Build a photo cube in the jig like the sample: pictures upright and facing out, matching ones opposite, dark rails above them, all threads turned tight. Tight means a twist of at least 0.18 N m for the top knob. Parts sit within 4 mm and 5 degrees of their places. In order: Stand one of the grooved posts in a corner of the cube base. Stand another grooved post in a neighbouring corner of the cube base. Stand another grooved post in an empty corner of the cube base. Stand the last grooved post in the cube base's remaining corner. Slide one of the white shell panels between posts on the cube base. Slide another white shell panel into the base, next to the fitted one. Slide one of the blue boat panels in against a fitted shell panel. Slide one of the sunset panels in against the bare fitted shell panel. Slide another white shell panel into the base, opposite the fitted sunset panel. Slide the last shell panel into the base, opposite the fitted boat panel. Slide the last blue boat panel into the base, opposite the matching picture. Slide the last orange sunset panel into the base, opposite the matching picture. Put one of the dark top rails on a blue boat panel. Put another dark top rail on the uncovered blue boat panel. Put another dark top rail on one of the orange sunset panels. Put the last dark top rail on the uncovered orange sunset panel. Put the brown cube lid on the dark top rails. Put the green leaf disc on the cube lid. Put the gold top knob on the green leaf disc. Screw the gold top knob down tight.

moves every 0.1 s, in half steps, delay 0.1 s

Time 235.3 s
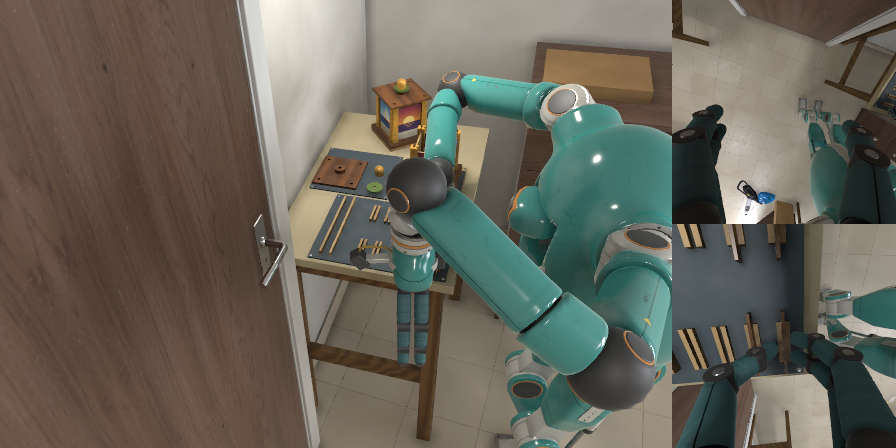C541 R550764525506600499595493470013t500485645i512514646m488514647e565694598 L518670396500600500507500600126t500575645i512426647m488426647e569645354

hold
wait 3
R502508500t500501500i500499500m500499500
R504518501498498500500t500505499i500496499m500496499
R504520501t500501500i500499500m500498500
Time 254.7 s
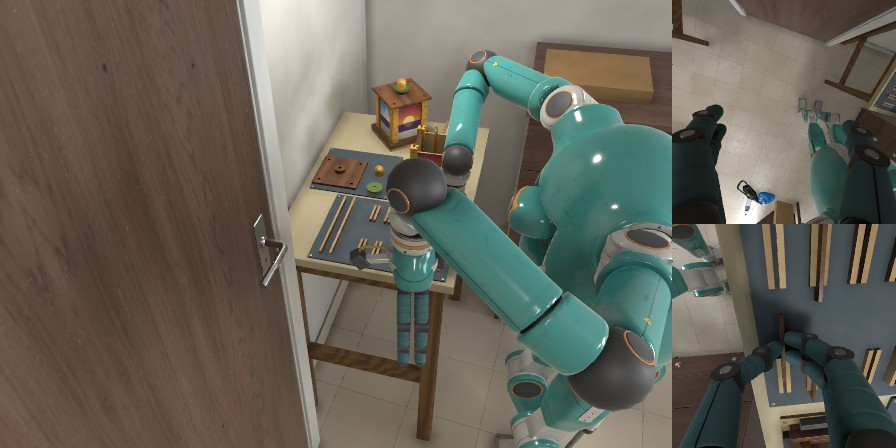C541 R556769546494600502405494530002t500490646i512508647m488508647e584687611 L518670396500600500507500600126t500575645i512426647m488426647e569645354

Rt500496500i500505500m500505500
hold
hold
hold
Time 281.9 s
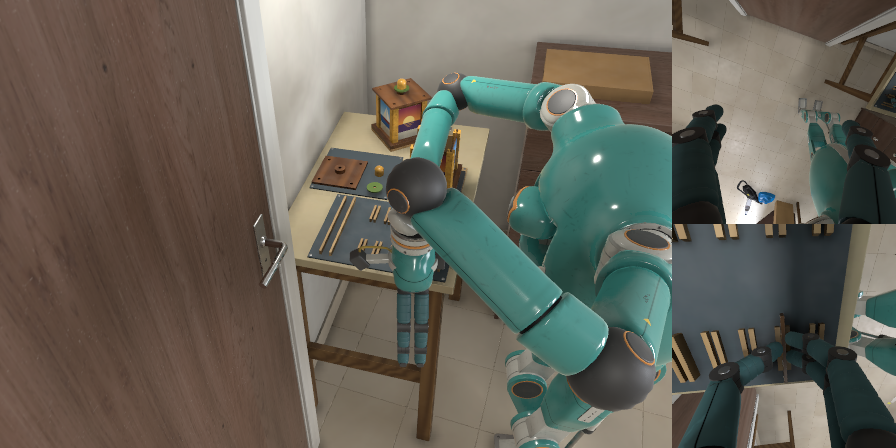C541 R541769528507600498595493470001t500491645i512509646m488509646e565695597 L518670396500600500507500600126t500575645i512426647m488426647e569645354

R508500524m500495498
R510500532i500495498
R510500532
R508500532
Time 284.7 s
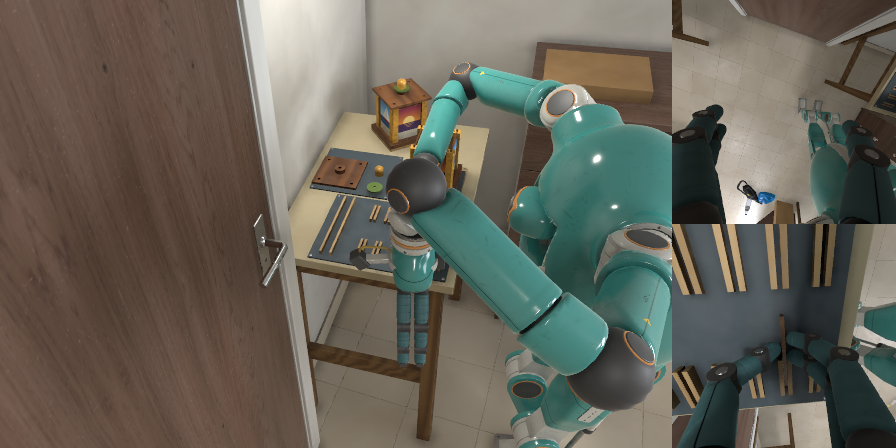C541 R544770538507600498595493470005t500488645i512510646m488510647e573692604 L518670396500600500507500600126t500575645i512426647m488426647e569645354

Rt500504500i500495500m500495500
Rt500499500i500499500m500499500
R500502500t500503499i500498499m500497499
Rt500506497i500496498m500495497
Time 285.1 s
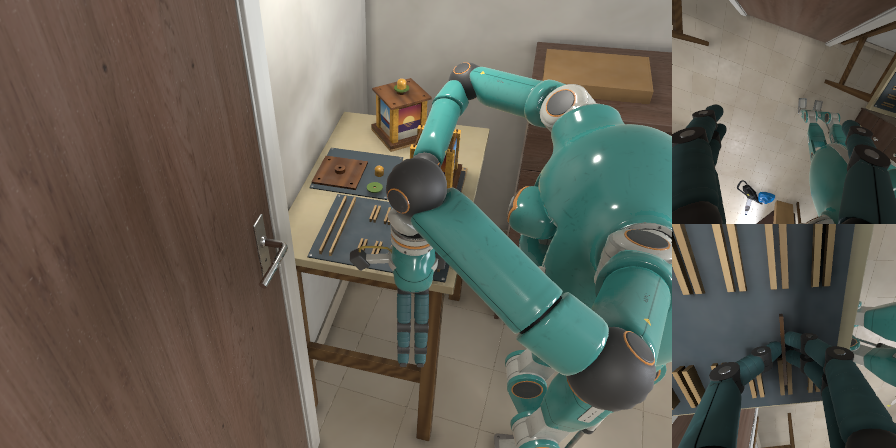C541 R544770538507600498595493470002t500489645i512508647m488508647e573692604 L518670396500600500507500600126t500575645i512426647m488426647e569645354

Rt500508496i500494497m500493496
Rm500494497
Rt500508497m500493497
hold
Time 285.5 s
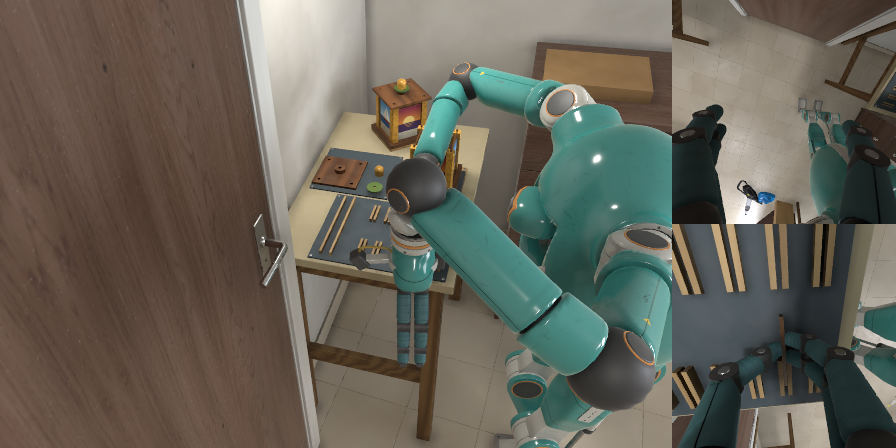C541 R544770538507600498595493470000t500491644i512507646m488507646e573692604 L518670396500600500507500600126t500575645i512426647m488426647e569645354

hold
R502476502i500494498
R502448511500502500500e506460511
R504424531500510500500
R508412556500522502500
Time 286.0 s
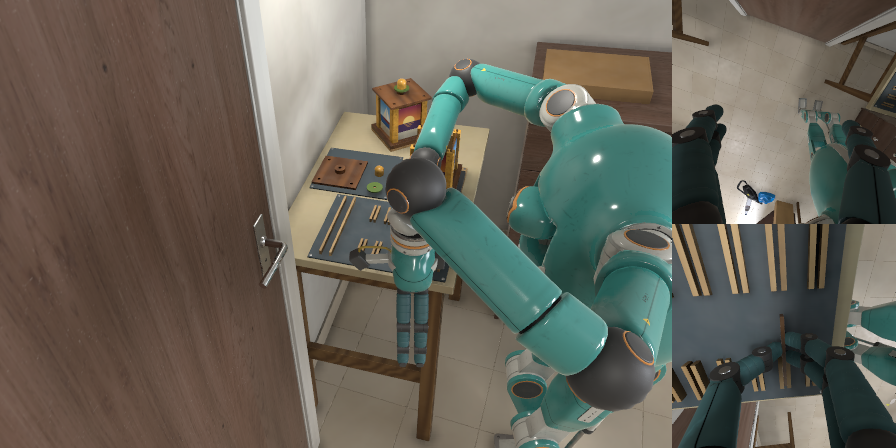C541 R544763540506600498595493469000t500491645i512508647m488507646e575684607 L518670396500600500507500600126t500575645i512426647m488426647e569646354

R512406578502536502500
R514410590502548502500
R516414597501558504500
R520420601499564504500
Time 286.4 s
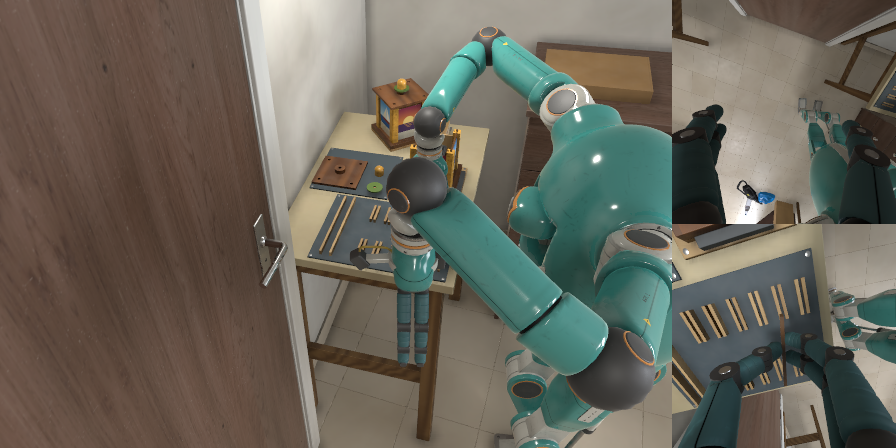C541 R546743557503600497582496443000t500491645i512508647m488507646e595665615 L518670396500600500507500600126t500575645i512426647m488426647e569646354

R523426604499568504500
R522430608497572504500
R524434610497572504500
R526438611497570504500e597442471
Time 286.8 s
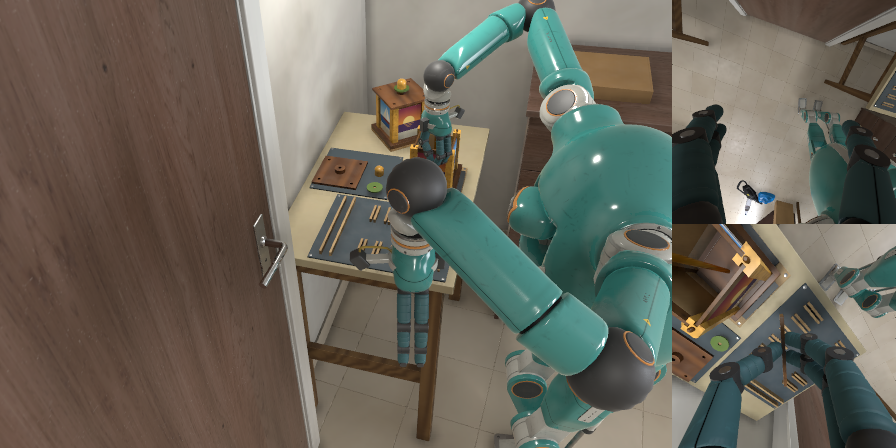C541 R550729577499600496549497413000t500491645i512508647m488507646e615651614 L518670396500600500507500600126t500575645i512426647m488426647e569646354

R530442613495568503500e583456471
R530452613495564503500e566468472
R528474609496554501500e545478478
R525502596496544501500e523488486
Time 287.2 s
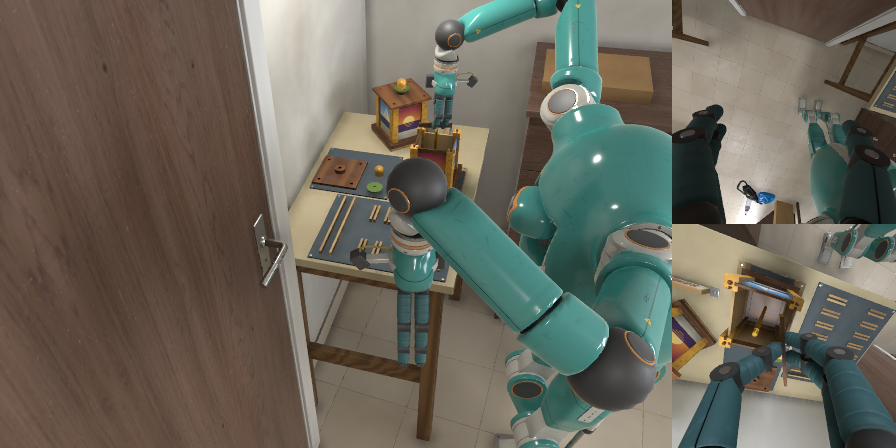C541 R556716601493600495500495400000t500491645i512508647m488507646e633640607 L518669396500600500507500600126t500575645i512426647m488426647e570645354

R519532575498534502500e509496496
R513558549498526502500
R505566525500516500500
R502558511
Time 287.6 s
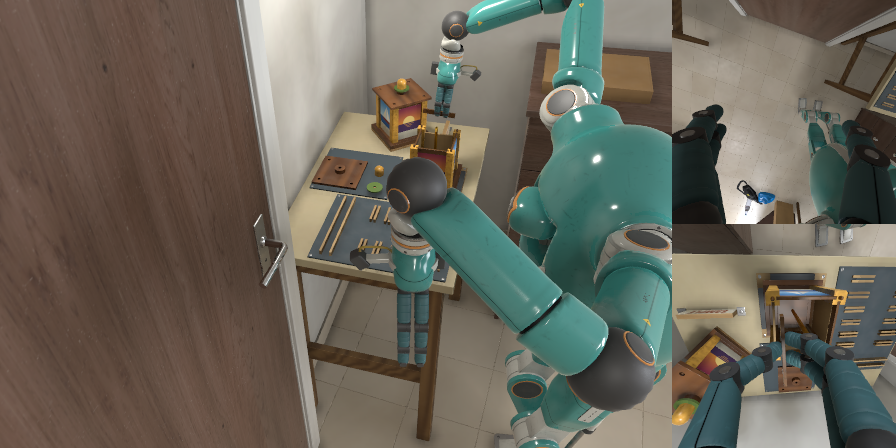C541 R561722617491599494474491404000t500491645i512508647m488507646e635639606 L518670396500600500507500600126t500575645i512426647m488426647e569646354

R500534502
R500514500
hold
hold
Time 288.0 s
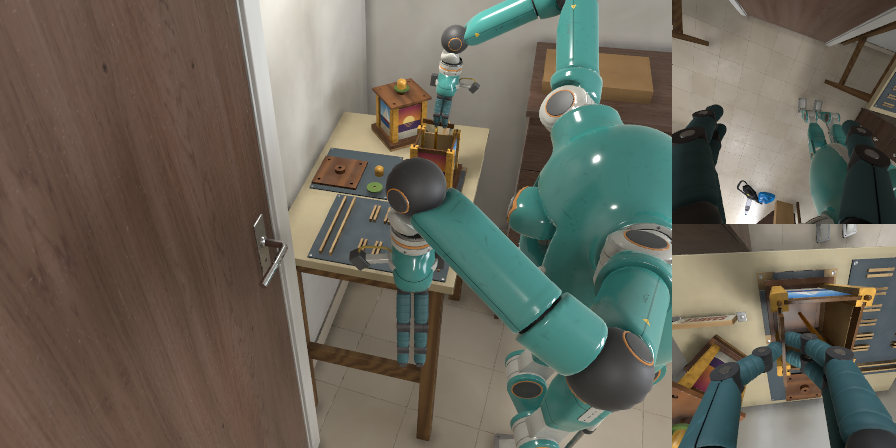C541 R561730619491599495471492405000t500491645i512508647m488507646e633640607 L518670396500600500507500600126t500575645i512426647m488426647e569646354

hold
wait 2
R502502500
R504504501
R504506501
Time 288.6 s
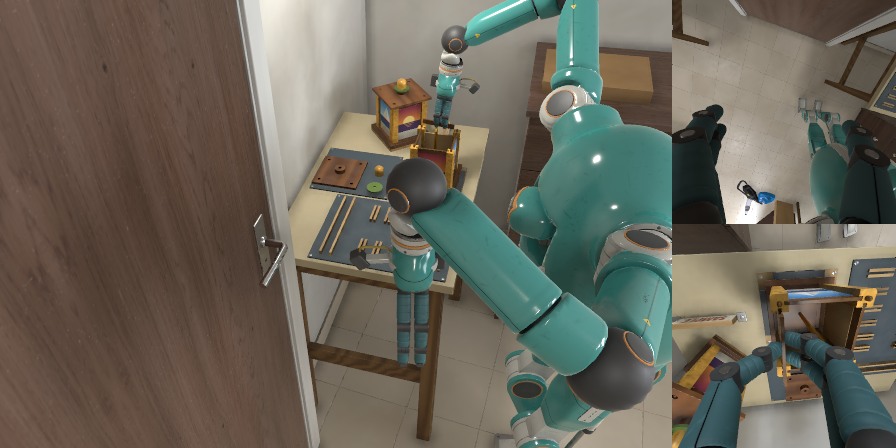C541 R561731619491599495471492405000t500491645i512508647m488507646e633640607 L518670396500600500507500600126t500575645i512426647m488426647e569646354

hold
R502506500
R502508498
R502510498
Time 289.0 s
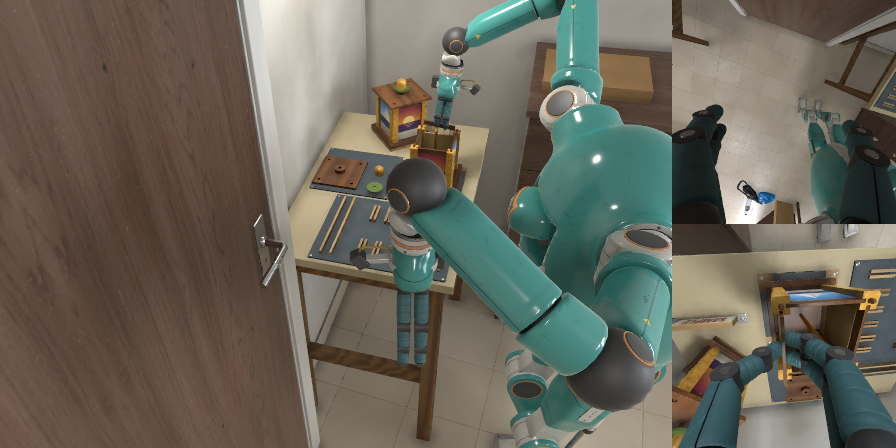C541 R562732619491599495471492405000t500491645i512508647m488507646e633640607 L518670396500600500507500600126t500575645i512426647m488426647e569646354

R503512496
R503512496
R500508498
R498504502497500495500
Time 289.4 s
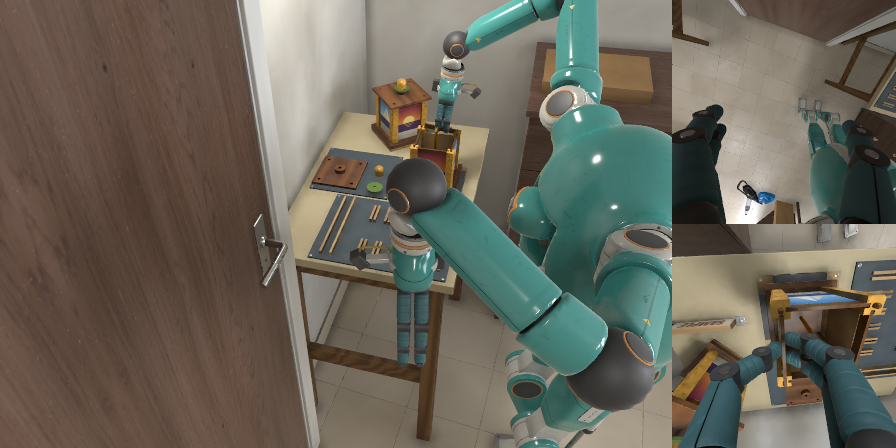C541 R562734618491599495471492405000t500491645i512508647m488507646e632640607 L518670396500600500507500600126t500575645i512426647m488426647e569646354

R495502503494498489500
R495502503494498487500
R496502501496498489500
hold
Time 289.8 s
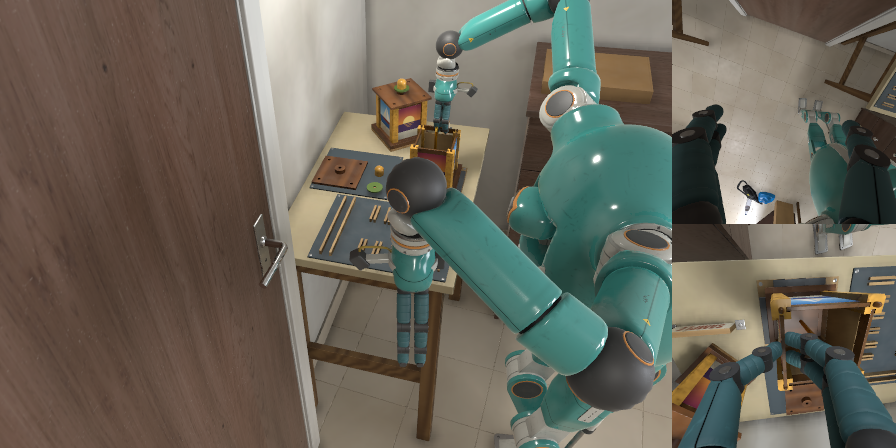C541 R562735619498600491471491405000t500491645i512508647m488507646e629643609 L518670396500600500507500600126t500575645i512426647m488426647e569646354

R500498500498500498500
Ri500493497m500494498
hold
R500502500
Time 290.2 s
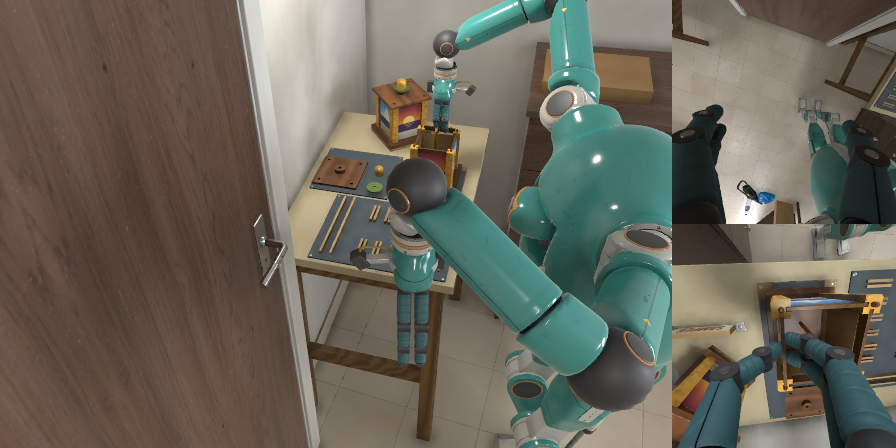C541 R562734619500600490471490405000t500491645i512507647m488507647e628644610 L518670396500600500507500600126t500575645i512426647m488426647e569646354

R500508500
R500512500498500502500
hold
R500502502
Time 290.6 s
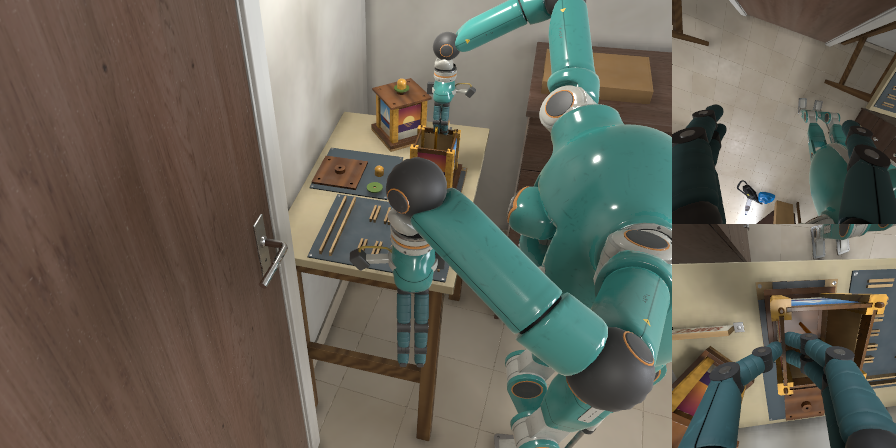C541 R562736619499599489471489405000t500491645i512507646m488507647e627644610 L518670396500600500507500600126t500575645i512426647m488426647e569646354

hold
hold
Rt500506498i500495498m500495498
Rt500502499i500498499m500498499
Rt500499500i500501500m500501500
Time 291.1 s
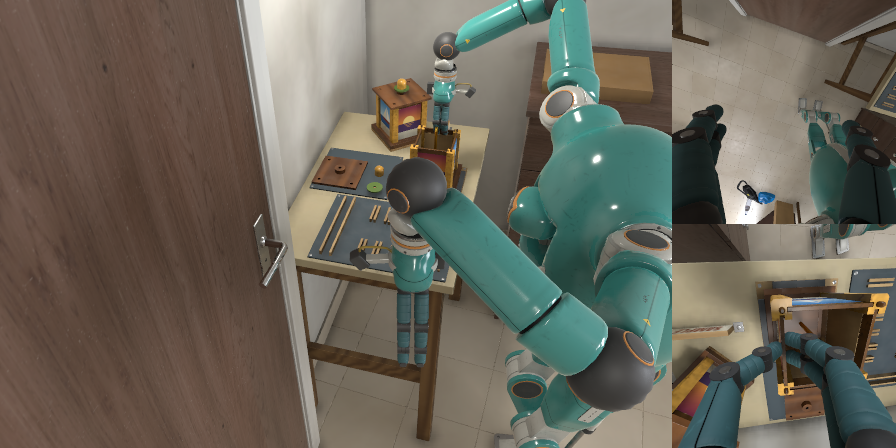C541 R561736619499599489471489405000t500491645i512507646m488507647e627644610 L518670396500600500507500600126t500575645i512426647m488426647e569646354

Rt500498500i500502500m500502500
Rt500497500i500503500m500504500
Rt500496500i500504500m500504500
Ri500505500m500505500
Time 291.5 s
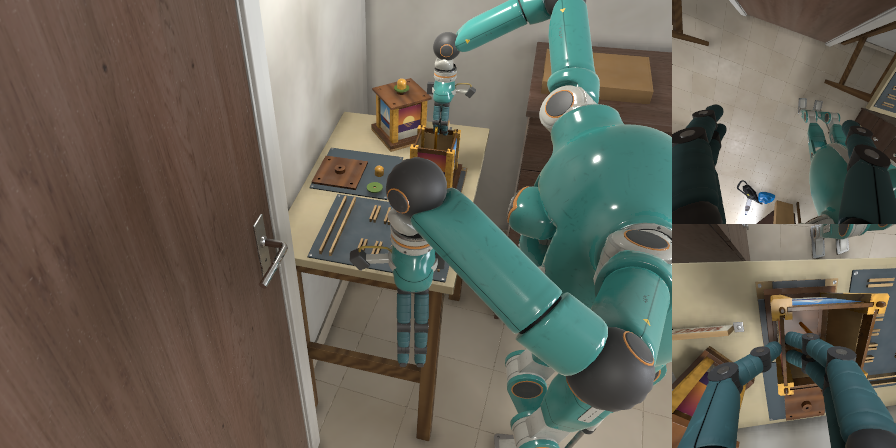C541 R561736619499599489471489405004t500488645i512509647m488509647e627644610 L518670396500600500507500600126t500575645i512426647m488426647e569646354

hold
hold
hold
hold
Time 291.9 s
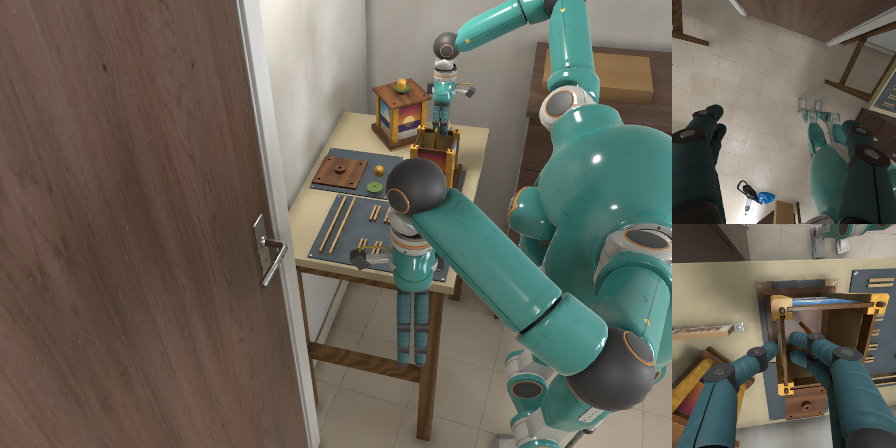C541 R562736619499599489471489405012t500485645i512514647m488514647e627644610 L518670396500600500507500600126t500575645i512426647m488426647e569646354

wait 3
R500496502
R502478500
R500458500
R500440500
R500430500
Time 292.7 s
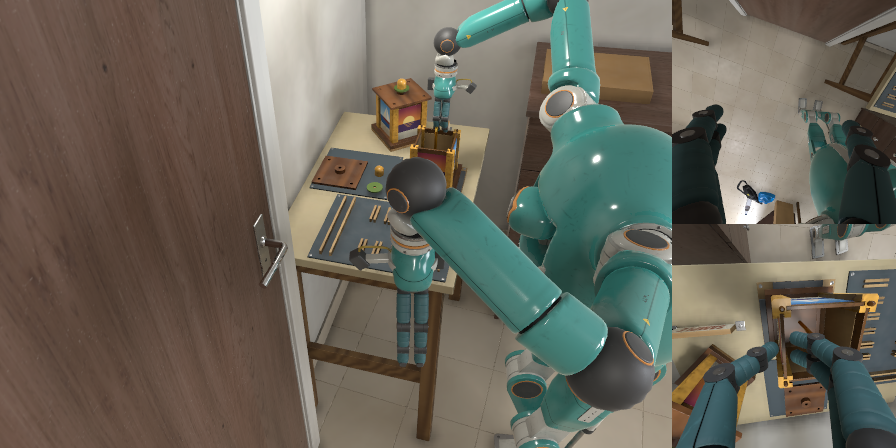C541 R562732619499599489471489405012t500485645i512514647m488514647e629643609 L518670396500600500507500600126t500575645i512426647m488426647e569646354

R500436500e517494495
R502452500e513500498
R500476500
R500494500
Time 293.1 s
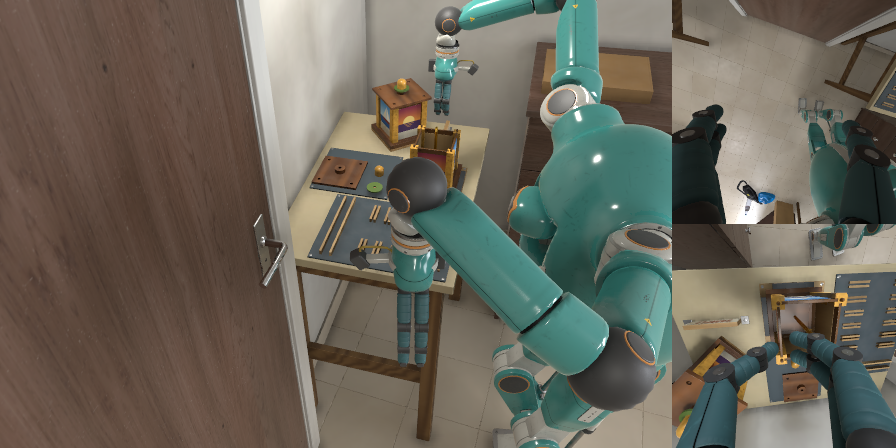C541 R562718619499599489471489405012t500485645i512514647m488514647e633641608 L518669396500600500507500600126t500575645i512426647m488426647e570645354

hold
hold
hold
B499496506
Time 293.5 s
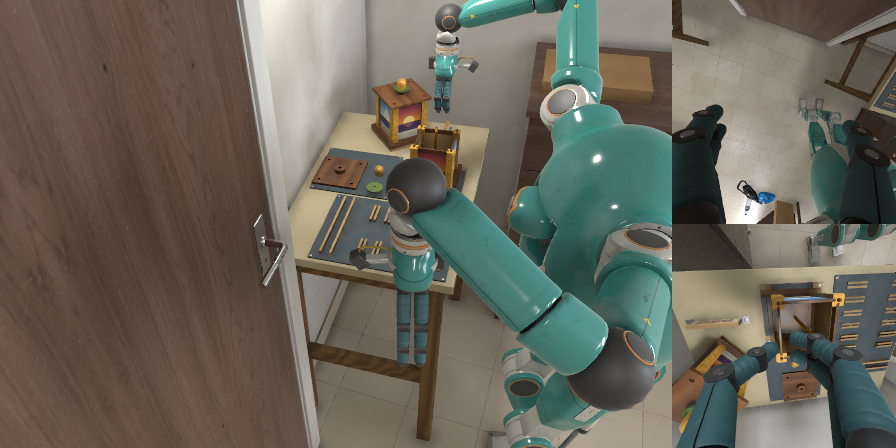C541 R562717619499599489471489405012t500485645i512514647m488514647e633641608 L518670396500600500507500600126t500575645i512426647m488426647e569645354

B498488517
B496480529
B495474539
B495470544
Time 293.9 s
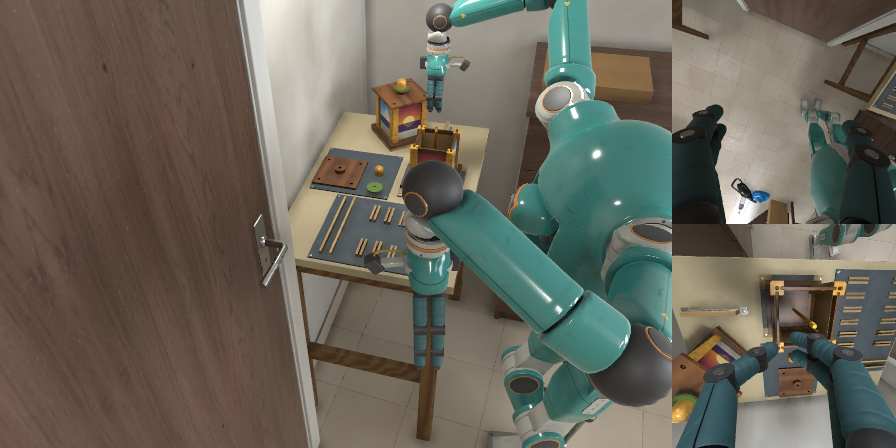C541 R555717621500599489477489403012t500485645i512514647m488514647e628641612 L524670395500600501501499600126t500575645i512426647m488426647e576645356

B496468546
B496470545
B496474540
B496480530
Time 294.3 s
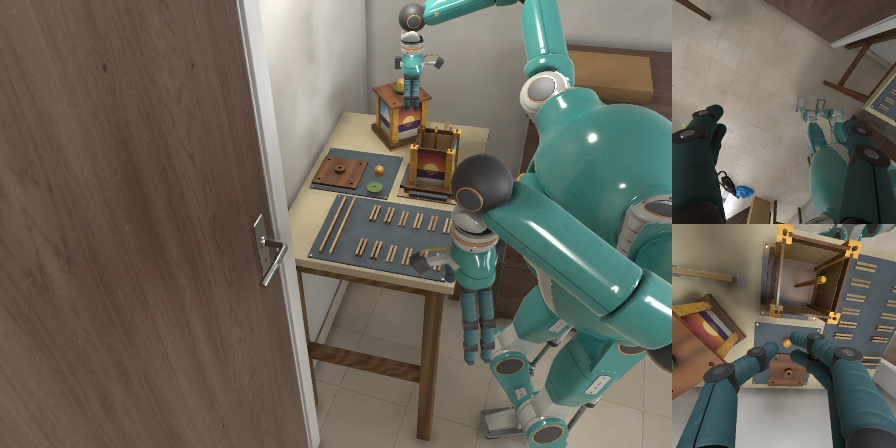C541 R538718624502599489490489401012t500485645i512514647m488514647e612641625 L538670396500600500487500599126t500575645i512426647m488426647e595645364

B498487519
hold
hold
hold
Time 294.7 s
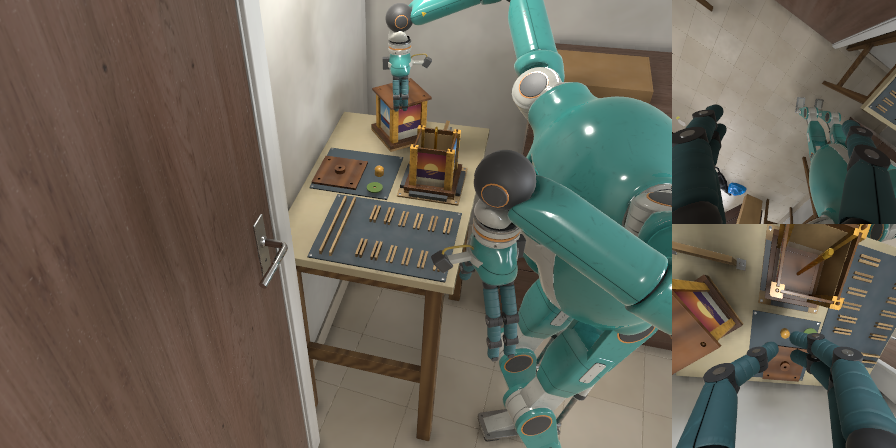C541 R532718624502599489495489401012t500485645i512514647m488514647e604641630 L544669397499600500482500598126t500575645i512426647m488426647e604645368

hold
hold
hold
hold
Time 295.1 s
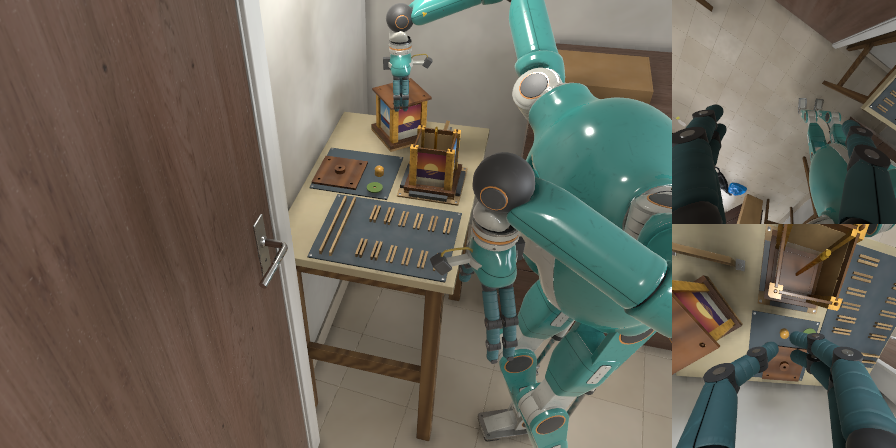C541 R533718624502599489495489401012t500485645i512514647m488514647e604641630 L544670396500600500483500598126t500575645i512426647m488426647e604645368

hold
hold
hold
R490482500t500495500i500505500m500505500
R478464500t500486500i500513500m500513500
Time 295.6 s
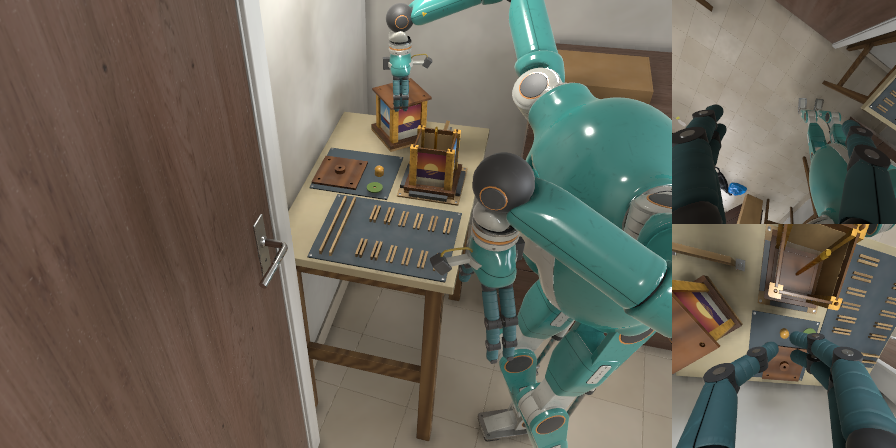C541 R533718624502599489495489401012t500485645i512514647m488514647e604641630 L543670396500600500483500598126t500575645i512426647m488426647e604645368

R451468499502504500500i500513500m500513500
R429490497502506500500
R413526498504508499500t500496500
R407556499506512499500
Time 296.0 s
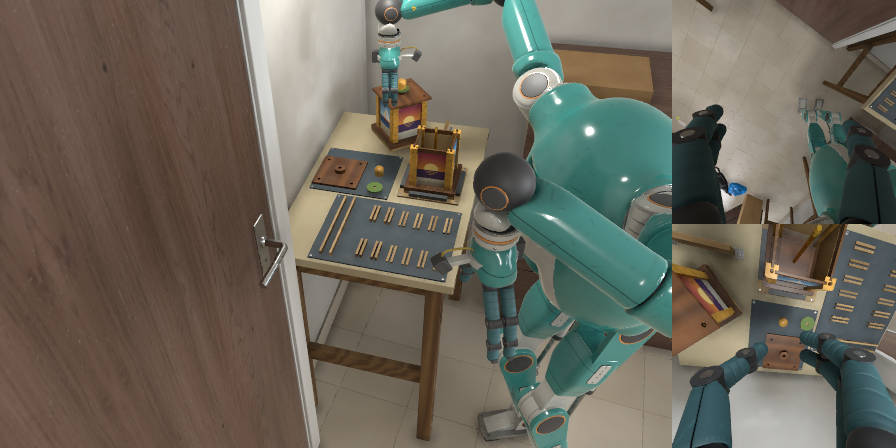C541 R523712624501599490493490401037t500472645i512526647m488526647e596644631 L544670396500600500483500598126t500575645i512426647m488426647e604645368

R409582497506516499500
R413598496508518501500
R421608495508518501500
R429612497508516501500
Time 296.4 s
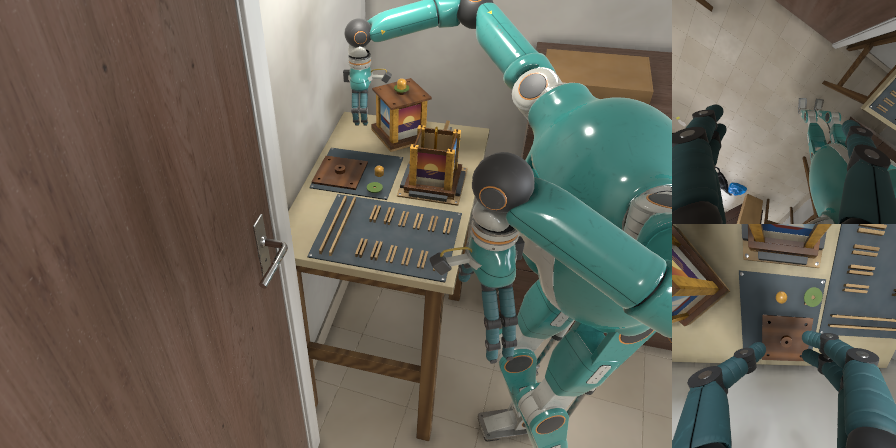C541 R504728623502600494482494402040t500471645i512528647m488528647e577658631 L543670396500600500483500598126t500575645i512426647m488426647e604645368

R440616497507514503500e435560476
R449614499507512503500e444558473
R467592500506508503500
R488570500
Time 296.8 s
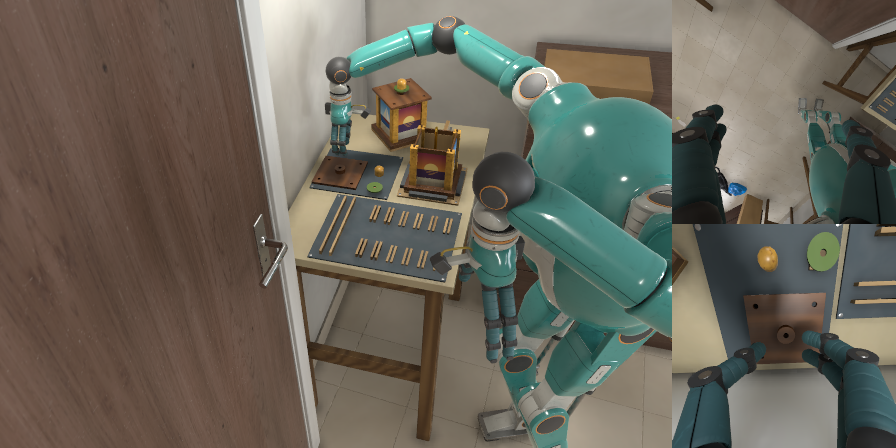C541 R490752622501600498472499404040t500471645i512528647m488528647e562672626 L543669396499600500483500598126t500575645i512426647m488426647e604645368

R496536501
R500514502
hold
R500500500
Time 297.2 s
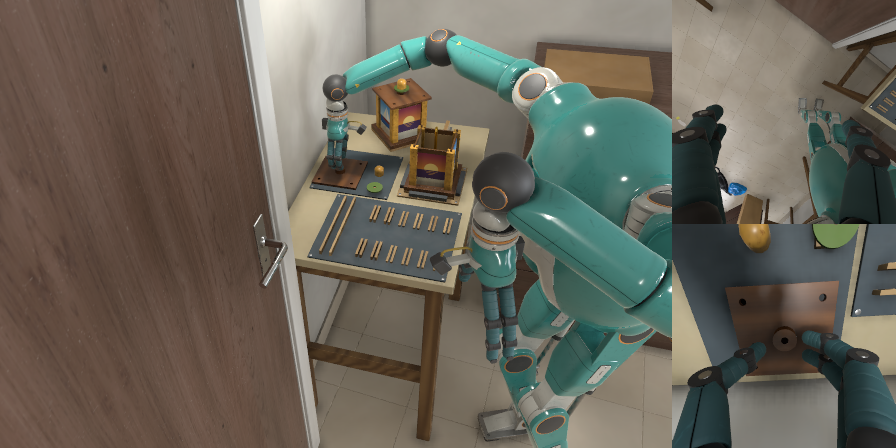C541 R489762623500600500470500404040t500471645i512528647m488528647e559677624 L543670396500600500483500598126t500575645i512426647m488426647e604645368

hold
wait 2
R498514500
R498528500
R500534500
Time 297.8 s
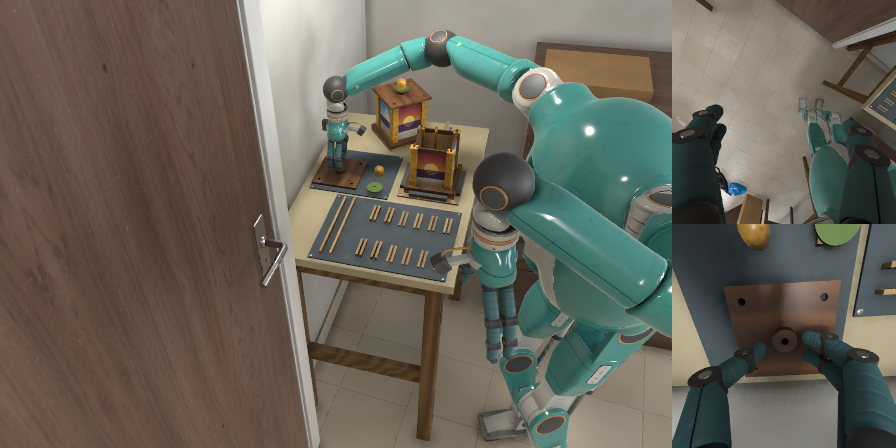C541 R489765622500600500470500404040t500471645i512528647m488528647e558679623 L543670396500600500483500598126t500575645i512426647m488426647e604645368

R500528500
R500516502
hold
R500502500
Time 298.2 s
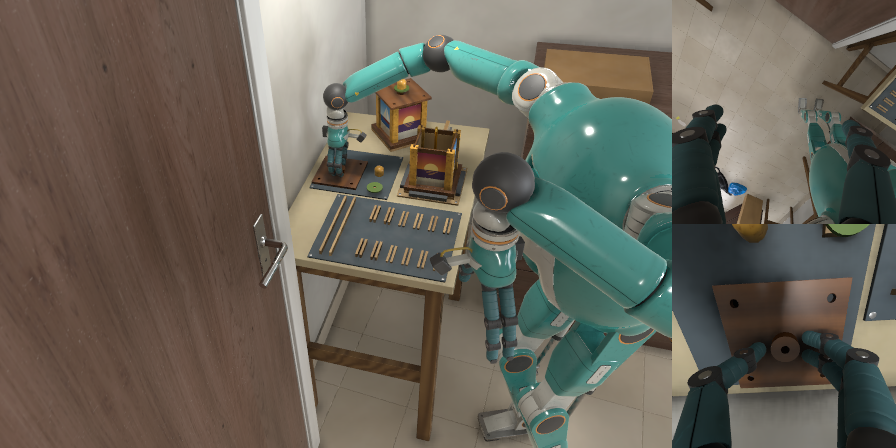C541 R489768623500600500470500404040t500471645i512528647m488528647e558681623 L543670396500600500483500598126t500575645i512426647m488426647e604645368

hold
Rt500504500i500496500m500495500
Rt500505500i500495500
Rm500495500
Rt500505500i500495500m500494500
Rt500505500i500495500m500495500
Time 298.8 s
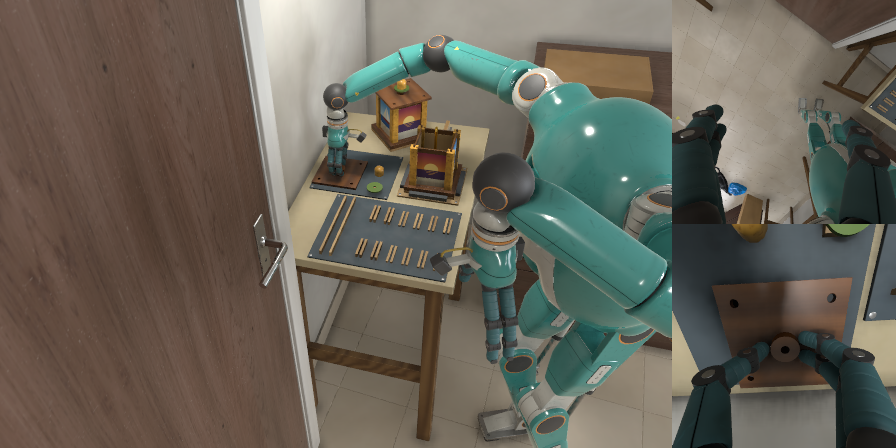C541 R489768623500600500470500404031t500475645i512523647m488524647e558681623 L543670396500600500483500598126t500575645i512426647m488426647e604645368

Rt500505500i500495500m500495500
Rt500505500i500495500m500494500
Rt500504499i500497499m500497499
Rt500512496i500491497m500491497
Rt500519491i500486494m500485494
Rt500521491i500484494m500484494
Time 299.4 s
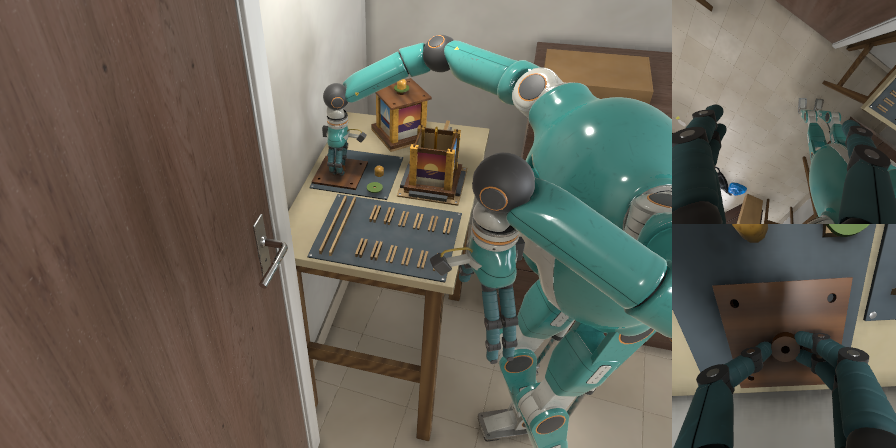C541 R489768623500600500470500404022t500480645i512519646m488519646e558681623 L543670396500600500483500598126t500575645i512426647m488426647e604645368

Rt500521491i500483494m500483494
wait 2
R502478498i500484494
R504454499
R517424497
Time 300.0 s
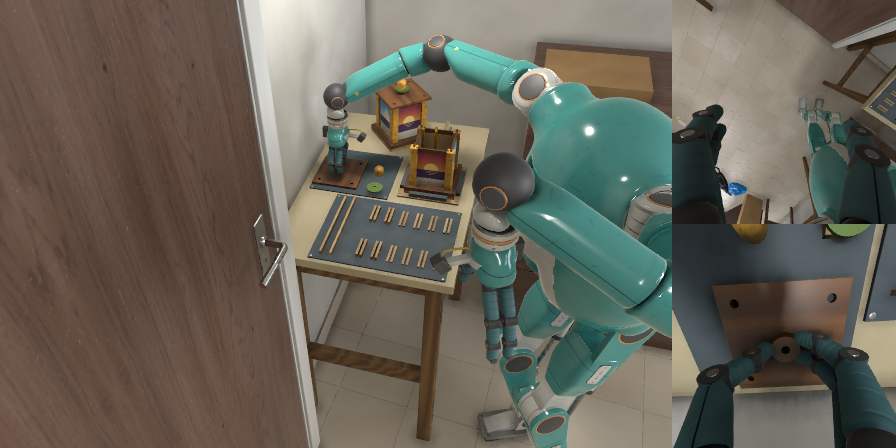C541 R489767622500600500471500404022t500480645i512519646m488519646e558680623 L543670396500600500483500598126t500575645i512426647m488426647e604645368

R536410493
R554402492
R569406489
R578408486
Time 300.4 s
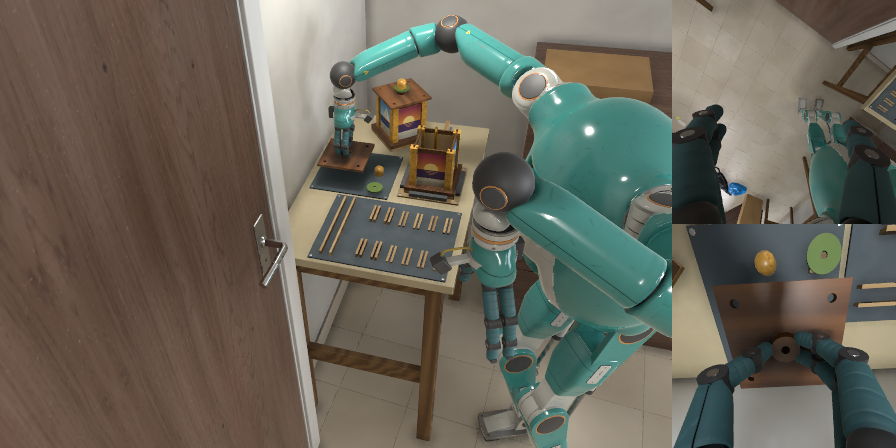C541 R496749621500600500471500404022t500480645i512519646m488519646e567668628 L543670396500600500483500598126t500575645i512426647m488426647e604645368

R584412485
R588418484
R593422483
R595424481
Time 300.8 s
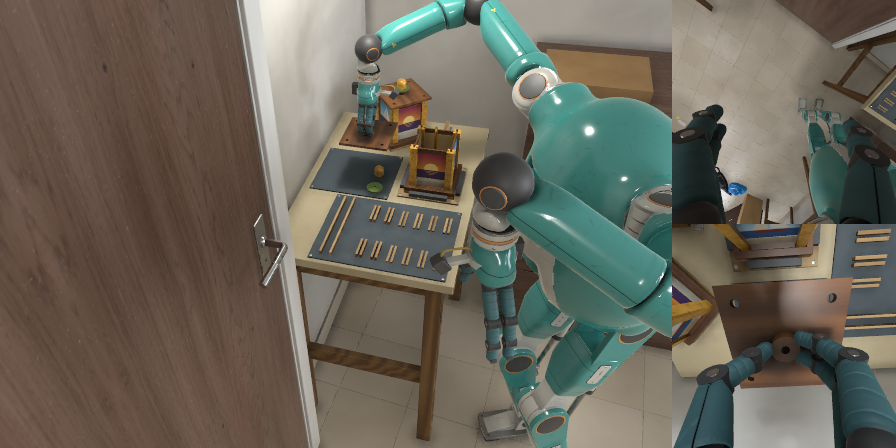C541 R513730618499600500470500404022t500480645i512519646m488519646e585652632 L543670396500600500483500598126t500575645i512426647m488426647e604645368

R595430481e594444487
R595446481e592456485
R591464481
R583488481
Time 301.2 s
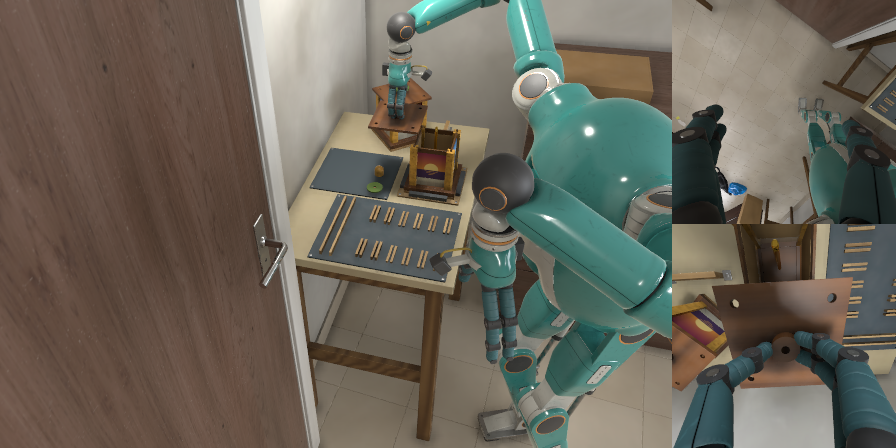C541 R533716614499600500471500404022t500480645i512519646m488519646e605640629 L543670396500600500483500598126t500575645i512426647m488426647e604646368

R572512483
R547528488
R522532494
R507524497
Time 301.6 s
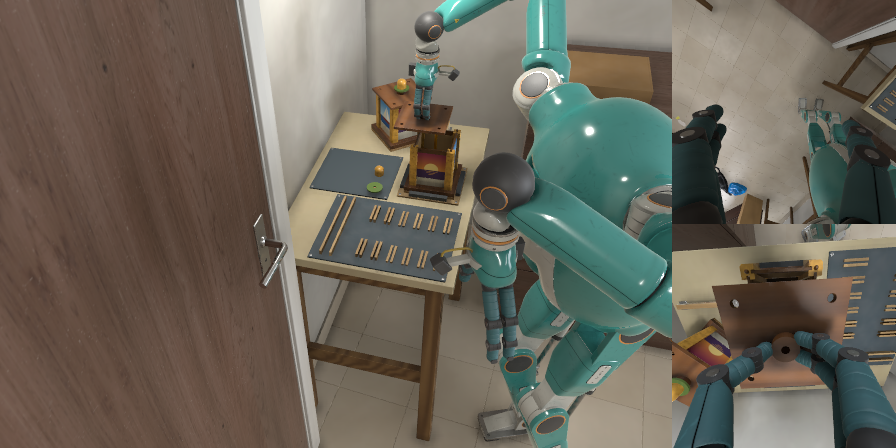C541 R548717610500600500470500404022t500480645i512519646m488519646e618634625 L544670396500600500483500598126t500575645i512426647m488426647e604645368

hold
hold
hold
R500500500
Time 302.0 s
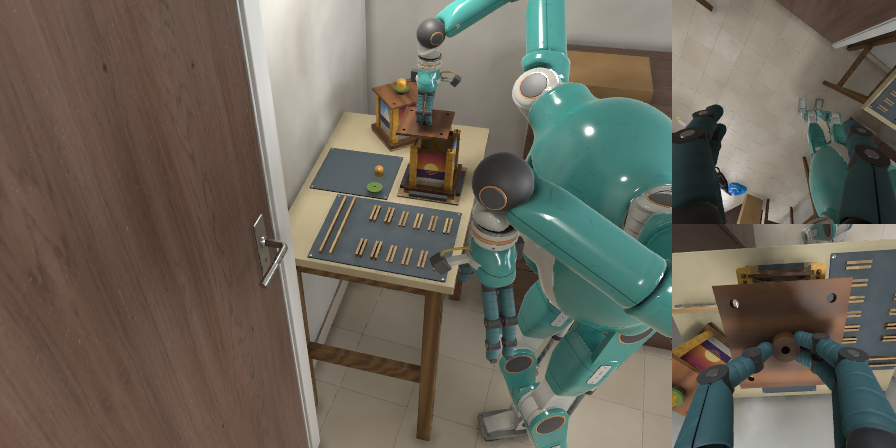C541 R549720610500600500470500404022t500480645i512519646m488519646e617634625 L543670396500600500483500598126t500575645i512426647m488426647e604645368

hold
hold
R515500497
R530500493
R534498490
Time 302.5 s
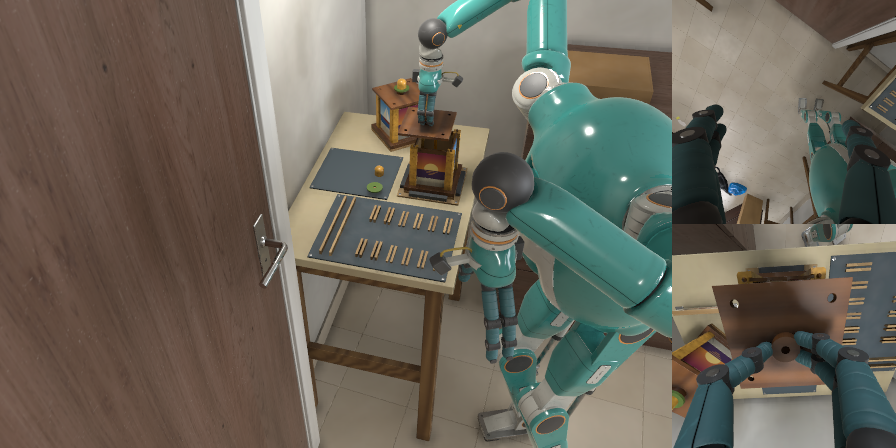C541 R551720610500600500470500404022t500480645i512519646m488519646e618634625 L543670396500600500483500598126t500575645i512426647m488426647e604645368

R530500489e530498489
R519502495e519502495
R506506499
R500506500
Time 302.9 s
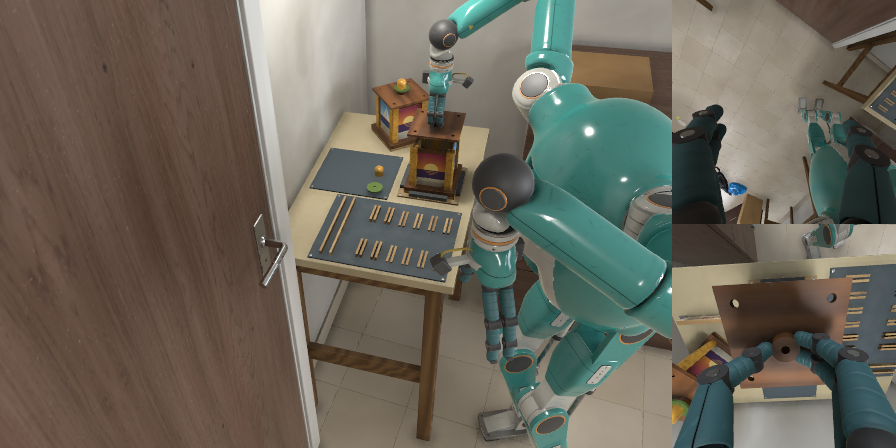C541 R556720608500600500470500404022t500480645i512519646m488519646e624633622 L544670396500600500483500598126t500575645i512426647m488426647e604645368

R500510500
R500510500
R500512500
hold
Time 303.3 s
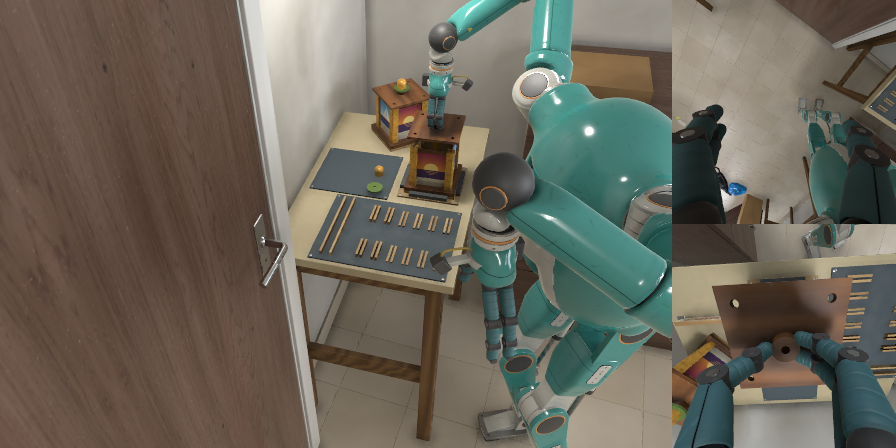C541 R556722608500600500471500404022t500480645i512519646m488519646e623633623 L543670396500600500483500598126t500575645i512426647m488426647e604645368

hold
hold
R500514500
R500528500
